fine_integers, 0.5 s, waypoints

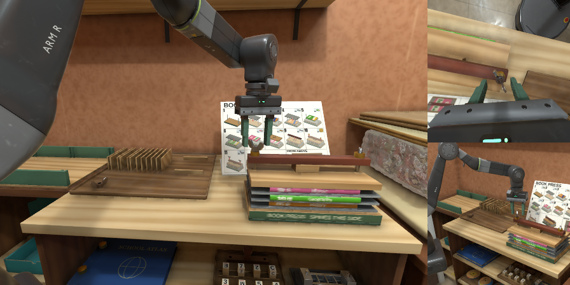R 609 -130 980, 0 0 -100, -69 72 0, 52. Base. Camera 73 -326 1118, 83 51 -24, 52 -85 0
60877,-12995,97982,11758,-29101,-25,5162,0,0,0

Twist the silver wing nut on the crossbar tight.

60309,-12992,97102,11737,-29094,-40,5162,9,-2,-3
